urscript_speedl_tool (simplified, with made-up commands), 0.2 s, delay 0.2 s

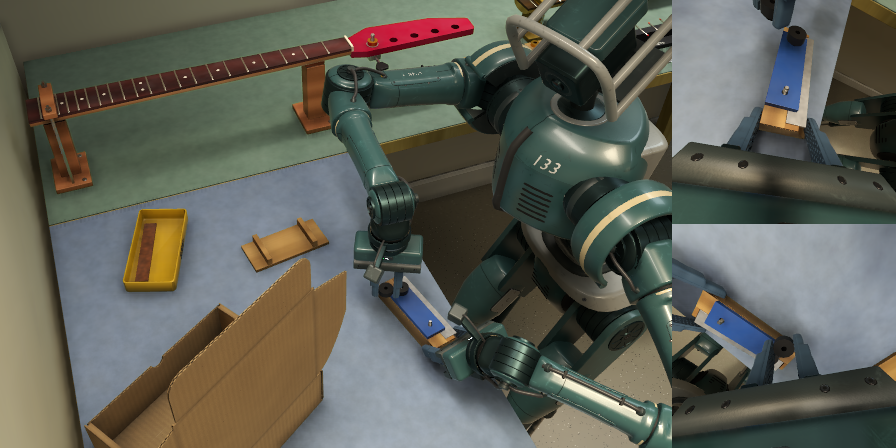R 82 1036 854, 0 100 0, -99 0 11, 25. L 182 1092 782, -37 66 65, 84 -6 54, 57. Base. Camera 1116, 0 72 70, 100 1 0

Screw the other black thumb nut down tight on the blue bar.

right: speedl(in_tool([0.081, -0.130, 0.009, -0.01, 0.01, -0.37]), a=5)
right: rq_move(207)
left: speedl(in_tool([0.000, 0.000, 0.000, 0.00, 0.00, 0.00]), a=5)
left: rq_move(131)
set_base([0.000, 0.000, 0.00])
